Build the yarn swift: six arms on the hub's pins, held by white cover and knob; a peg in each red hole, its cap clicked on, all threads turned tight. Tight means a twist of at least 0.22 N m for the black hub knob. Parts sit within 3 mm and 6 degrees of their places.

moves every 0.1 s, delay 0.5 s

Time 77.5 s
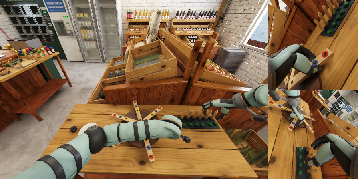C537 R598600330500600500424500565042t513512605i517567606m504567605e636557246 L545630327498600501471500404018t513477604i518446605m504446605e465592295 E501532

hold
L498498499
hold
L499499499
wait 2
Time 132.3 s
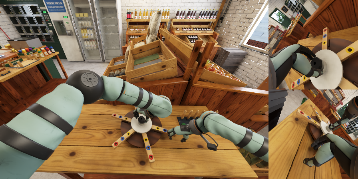C537 R557631315500600500405500531042t513512605i517567606m504567605e628583256 L512620338499600499579500438042t513488604i518434605m504434605e470539303 E501532

L499499499500535500500t500496499i500503499m500501499
L499499499500550499500t500485497i500509498m500504499
L500499498500556499500t501474493i499515496m500506498
L499499498500557499500t501472491i499516495m500508497
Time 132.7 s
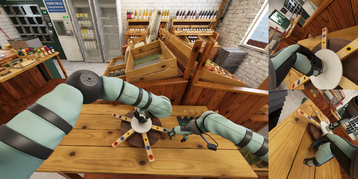C537 R557631315500600500405500531042t513512605i517567606m504567605e628583256 L513620338498600499571500430033t513485605i518439606m504439606e468539304 E501532

L499499498500558500500i499517495m500510497e447511502
L499499498500557500500t501473492
L498499499500553499500m501510497
L498499498499550499500e482492497
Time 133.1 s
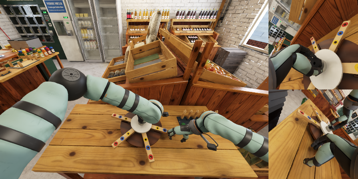C537 R557631315500600500405500531042t513512605i517567606m504567605e628583256 L513620338498600500505500400030t514483604i518440605m503439605e452540308 E501532

L498499498499545500500
L499499500500538499500
L499499500500533499500e489526501
L499499500500534500500e484555501
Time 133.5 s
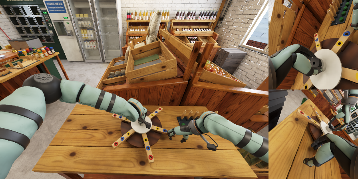C537 R558631315500600500405500531042t513512605i517567606m504567605e628584256 L513620337498600501430499429030t514482604i517440605m503439605e433544308 E501532

L497499500499544500500t500474491
L497499500499553499500
L499499499499557499500
L499498499499556500500e550522502
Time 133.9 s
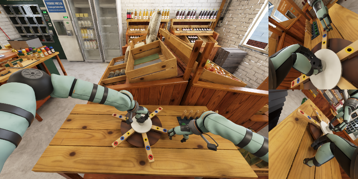C537 R558631315500600500405500531042t513512605i517567606m504567605e628583256 L513620337498600503402499479030t514482604i517440605m503440605e429544307 E501532

L500498499499549500500e554519498
L500498499499540500500e551515494
L499499498500530500500
L499499498500521500500t499474492
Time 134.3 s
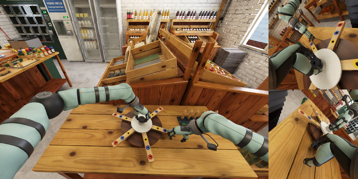C537 R558631315500600500405500531042t513512605i517567606m504567605e629583256 L512620337501600502416499554030t514482604i518440605m503439605e434563308 E501532

L499498498500511501500
hold
hold
Lt499481495i500512497m501507498
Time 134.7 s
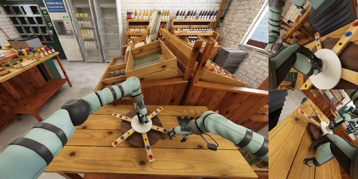C537 R558631315500600500405500531042t513512605i517567606m504567605e628583255 L512620337503600501457500590030t514482604i518440605m503439605e453569306 E501532

L500498498500498500500t500494499i500504499m500502499
L500499498500490500500t500501500i500499500m500499500
L500499498500480500500t500501500i499498500m500499500e478512500
L500499498500464500500t500501500i499498500m500498500
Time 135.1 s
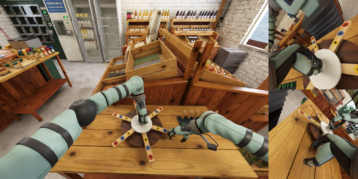C537 R558631315500600500405500531042t513512605i517567606m504567605e628583255 L512620337502600501462500593030t513483604i518441605m503439605e457569306 E501532

L500499499500450500500t500501500i500497500m500497500
L499499499500444500500t501505500i500494500m500494500
L499498499500442499500i500495500m500495500
L499498498501442499500t500503500i500497500m500497500
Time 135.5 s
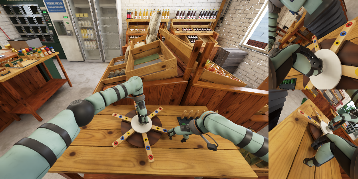C537 R558631315500600500405500531042t513512605i517567606m504567605e628583255 L512620337501600501448500586034t513485605i518439605m503438605e452571306 E501532

L500499498501443499500t499500500e474492496
L501499499500443499500t500499500
L501499500500443499500
L500498501500442499500t500499500
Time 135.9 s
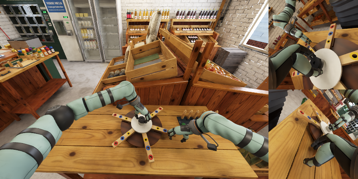C537 R558631315500600500405500531042t513512605i517567606m504567605e629583255 L513620337499600502401499510044t513490605i518433605m503433605e430575304 E501532

L500498501501442500500
L499498501501442500500
L499498501501441501500
L499498501501441501500
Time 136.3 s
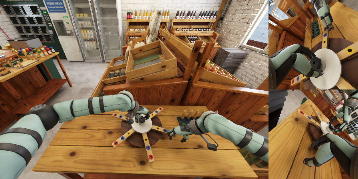C537 R558631315500600500405500531042t513512605i517567606m504567605e629583256 L513620337498600501420499440044t513489605i518433605m503432605e424572304 E501532

L498499500501444502500e549482504
L498498500500455502500
L500498498500466502500e539456501
L499499497499472501500e545426496
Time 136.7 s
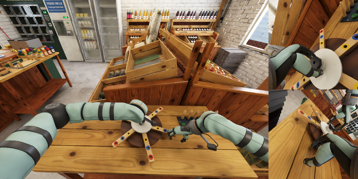C537 R558631315500600500405500531042t513512605i517567606m504567605e629583256 L513620338499600499507499400043t513489605i518433605m503432605e438572306 E501532

L497496500500476500500e547428488
L497494502501482500500e535457486
Le517486493
L498498500500498500500
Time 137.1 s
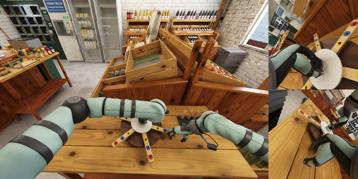C537 R558631315500600500405500531042t513512605i517567606m504567605e628583255 L513621337498600498560500420043t513489605i518433605m503432605e456560307 E501532

hold
hold
hold
L500498498t500498500i500502500m500502500
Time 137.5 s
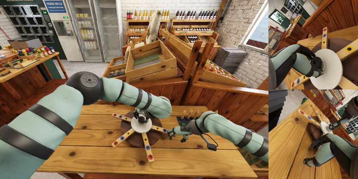C537 R557631315500600500405500531042t513512605i517567606m504567605e628583256 L512620338499600499579500438043t513489605i518433605m503432605e470539304 E501532

L500498498500501500500t500495500i500505500m500505500
hold
L498498499500503500500t500495500i500505500m500505500
L499498499500510500500t500496500i500505500m500505500
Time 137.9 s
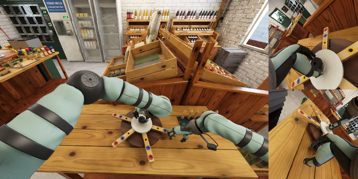C537 R558631315500600500405500531042t513512605i517567606m504567605e628583256 L512620338499600499579500439043t513489605i518433605m503433605e470539303 E501532

L499499499500519500500t500501500i500505500m500505500
L499499499500535500500t500495499i500503499m500501499
L500499499500550499500t500484497i500509498m500504499
L500499498499556499500t501473492i500514496m501507497
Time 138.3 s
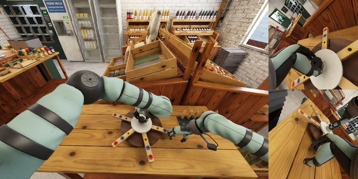C537 R557631315500600500405500531042t513512605i517567606m504567605e628583256 L512620338498600499577500437035t513485605i518438605m503437605e469539303 E501532

L500499498500557500500t502472491i499516495m501508497
L500499498500558499500t502472491i499518495m501510497e447511502
L500499498500557499500
L499499498500553500500
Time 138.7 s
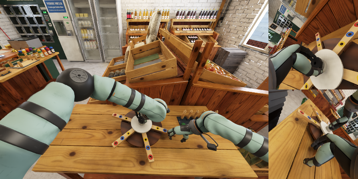C537 R557631315500600500405500531042t513512605i517567606m504567605e628583256 L513620338498600499537500407033t513485605i518439605m503439605e457539307 E501532

L499499497499550500500e483491497
L499499497499545499500
L499499499500537499500
L500499500500533500500e491525501
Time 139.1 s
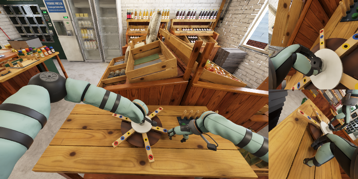C537 R558631315500600500405500531042t513512605i517567606m504567605e629583255 L513620337498600501453500412031t512483604i517439605m503439605e436544308 E501532

L500499499500535500500e485554501
L497499498500545500500
L497499498500554500500
L499499498499558499500
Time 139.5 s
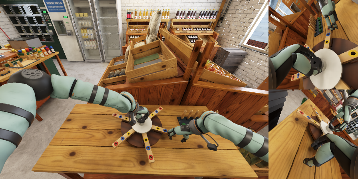C537 R558631315500600500405500531042t513512605i517567606m504567605e628583255 L513620337499600502406499466031t512483604i518440605m503439605e431540307 E501532

L499498498499556499500e549523501
L499498498500549500500e552520498
L499499498501540500500e550515495
L498499498501530500500
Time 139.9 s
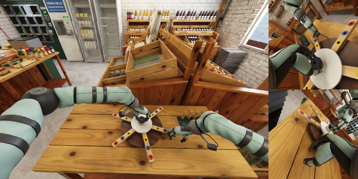C537 R558631315500600500405500531042t513512605i517567606m504567605e629583255 L513620337500600502406499535031t512483604i518440605m503439605e431560307 E501532

L498499498501521501500
L499498498501511501500
Lt504473491
hold
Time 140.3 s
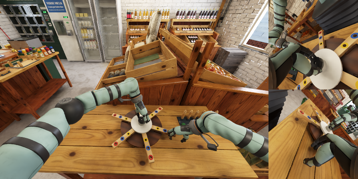C537 R558631315500600500405500531042t513512605i517567606m504567605e628583255 L512620337502600500445501583031t512483604i518440605m503439605e450569306 E501532

L498498498500500501500
hold
hold
Lt502480495i499512497m500507498
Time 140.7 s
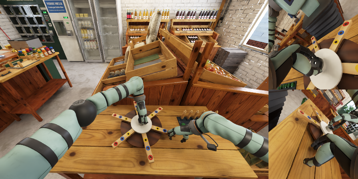C537 R558631315500600500405500531042t513512605i517567606m504567605e628583255 L512620337503600500462501593031t513483604i518440605m503439605e457569306 E501532

L499499498501498500500t500494499i500504499m500502499
L499499498501490500500t500501500i500499500m500499500
L499498498500479500500t500501500i500498500m500498500e477513501
L499499498500463501500t500501500i500498500m500498500
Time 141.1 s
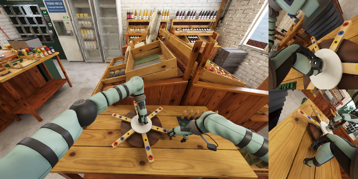C537 R558631315500600500405500531042t513512605i517567606m504567605e628583255 L512620337502600500462501593031t513483604i518440605m503439605e458569306 E501532

L499499499500450501500t501501500i500497500m500497500
L499498498500444499500t502504500i500495500m500495500
L499498498500442499500t502503500
L500499499500442499500t501502500i500497500
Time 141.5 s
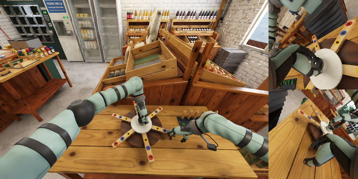C537 R558631315500600500405500531042t513512605i517567606m504567605e628583255 L512620337501600501442500581036t511487604i518439605m503438605e452571306 E501532

L501499500501442499500
L501498499501443499500t500499500e487492499
L500498499500443499500
L500498500500442499500
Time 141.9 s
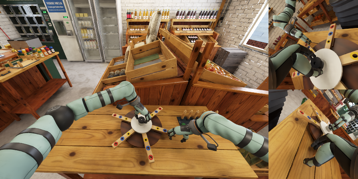C537 R558631315500600500405500531042t513512605i517567606m504567605e629583255 L513620337499600502402499522043t513489605i518434605m503434605e430575304 E501532

L500498501501441500500
L499498501501442500500
L499499501501442500500
L499498501500442501500
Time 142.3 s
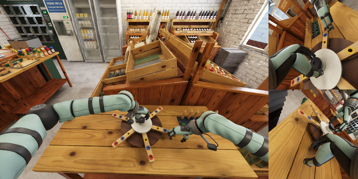C537 R558631315500600500405500531042t513512605i517567606m504567605e629583256 L513620337498600501420499440044t513489604i518433605m503433605e424572304 E501532

L499498500500444502500e550482504
L498498499501454502500
L499499497500466502500e539455502
L499499497499472501500e546426497
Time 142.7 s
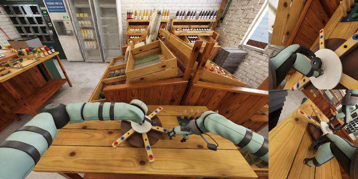C537 R558631315500600500405500531042t513512605i517567606m504567605e629583256 L513620338500600499495499400043t513489604i518433605m503433605e437572306 E501532

L497496500500475500500e548428488
L497494502501482500500e535457486
L499495501500492500500e516484492
Le506499498
